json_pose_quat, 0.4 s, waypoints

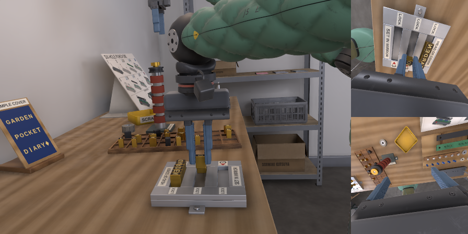R 766 -230 330, 0 0 -100, 0 -100 0, 110. L 628 338 51, 0 -1 -100, 100 -6 0, 17. Camera 610 861 234, 11 -97 -20, -99 -10 -7
{"right": {"position": [0.766, -0.230, 0.330], "rotation": [0.001, 1.000, 0.000, -0.001], "gripper": 0.110}, "left": {"position": [0.628, 0.338, 0.051], "rotation": [0.003, 0.727, 0.686, -0.002], "gripper": 0.017}}

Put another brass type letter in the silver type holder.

{"right": {"rotation": [0.001, 1.000, 0.000, 0.000]}, "left": {"position": [0.629, 0.337, 0.044], "gripper": 0.000}}
